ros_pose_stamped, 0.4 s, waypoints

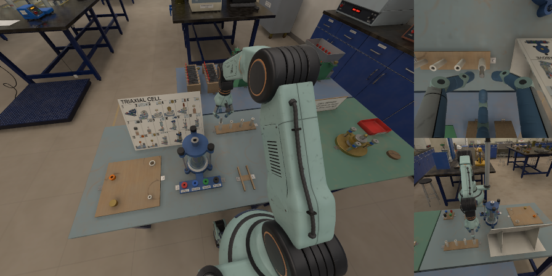R 587 24 143, 0 0 -100, 50 86 0, 37, tips 0 -27 146, 23 13 147, -23 13 146. Base. Camera 41 198 718, 56 -9 -82, -16 -99 0
pose: {position: {x: 0.5867, y: 0.0236, z: 0.1427}, orientation: {x: -0.260, y: -0.966, z: -0.002, w: 0.000}}
gripper: {position: 0.0371}
thumb: {thumb_x: 0.0000, thumb_y: -0.0266, thumb_z: 0.1464}
index: {index_x: 0.0232, index_y: 0.0131, index_z: 0.1466}
middle: {middle_x: -0.0227, middle_y: 0.0134, middle_z: 0.1462}
base: {forward: 0.0000, left: 0.0000, turn_left: 0.000}

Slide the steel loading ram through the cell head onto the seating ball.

pose: {position: {x: 0.5866, y: 0.0234, z: 0.1304}, orientation: {x: -0.260, y: -0.966, z: -0.002, w: 0.000}}
gripper: {position: 0.0372}
thumb: {thumb_x: 0.0000, thumb_y: -0.0263, thumb_z: 0.1464}
index: {index_x: 0.0222, index_y: 0.0126, index_z: 0.1466}
middle: {middle_x: -0.0228, middle_y: 0.0134, middle_z: 0.1462}
base: {forward: 0.0000, left: 0.0001, turn_left: 0.000}
